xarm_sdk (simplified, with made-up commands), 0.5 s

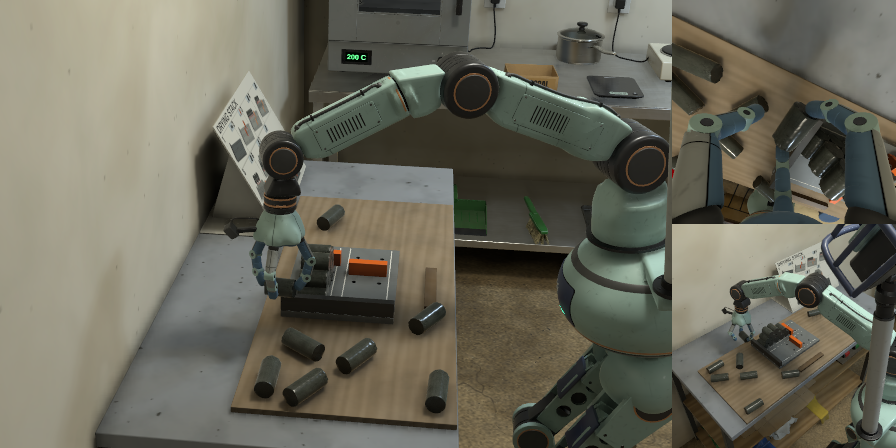R 622 219 115, 1 10 -100, -11 -99 -10, 57, tips 0 -34 146, 34 17 146, -34 17 146. Base. Camera 374 1714 993, 9 -89 -44, -99 -10 2
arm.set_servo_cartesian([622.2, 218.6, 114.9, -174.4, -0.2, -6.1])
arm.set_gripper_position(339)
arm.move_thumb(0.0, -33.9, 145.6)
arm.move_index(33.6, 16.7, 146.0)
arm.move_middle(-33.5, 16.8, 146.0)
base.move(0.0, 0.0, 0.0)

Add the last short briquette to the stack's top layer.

arm.set_servo_cartesian([610.8, 175.2, 226.2, -173.9, -0.1, 32.8])
arm.set_gripper_position(249)
arm.move_thumb(0.0, -33.7, 145.5)
arm.move_index(27.5, 15.7, 144.9)
arm.move_middle(-27.5, 15.7, 145.0)
